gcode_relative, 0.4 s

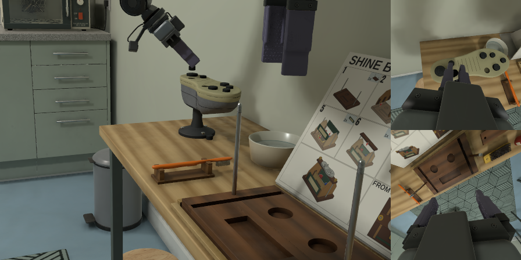R 299 -179 291, 0 0 -100, 0 -100 0, 94. L 240 459 197, 71 -2 -71, -3 -100 0, 16. Base. Camera 137 -757 367, 9 96 -28, 100 -8 4

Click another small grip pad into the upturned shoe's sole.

T2 G91 G1 X0.7 Y0.6 Z-13.2 A0.0 B0.0 C0.0 S0.0
